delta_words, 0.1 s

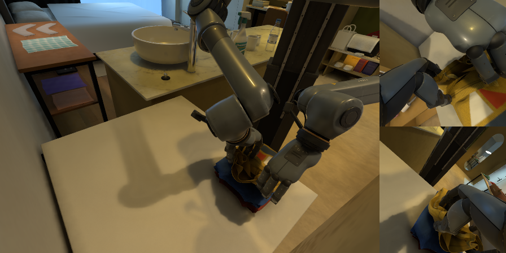R 166 412 379, 7 100 0, 74 -5 67, 39, tips 17 19 124, 26 75 124, 6 75 124, -15 75 121. L 239 414 286, 11 99 7, 79 -13 60, 40, tips 17 -19 124, 26 -75 125, 6 -75 125, -15 -75 121. Base. Camera 1274, 4 64 77, 100 -6 0

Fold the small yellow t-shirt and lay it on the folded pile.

R left 1 near 2 tipaway 0 close 1t500500500i500500500m500500500r500500500 L left 1 tipaway 0 open 1t500500500i500500500m500500500r500500500 B500500500
